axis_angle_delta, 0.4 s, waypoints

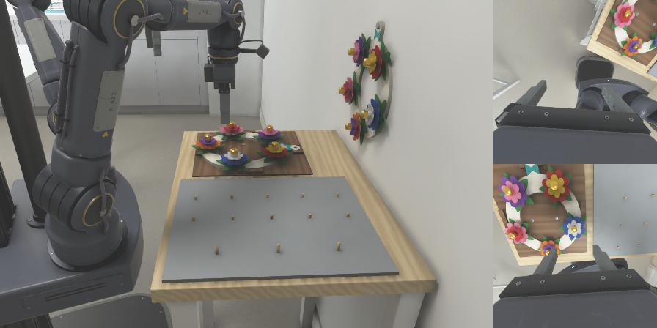R 403 -46 154, 0 0 -100, -31 -95 0, 70. L 299 278 252, 0 0 -100, 0 -100 0, 110. Base. Camera 127 -875 473, 33 82 -47, 93 -37 1

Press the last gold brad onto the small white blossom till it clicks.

right position: -2.6 0.8 4.9; rotation: -0.55 0.82 0.15 0.1; gripper: 7.0
left position: 0.0 0.0 0.0
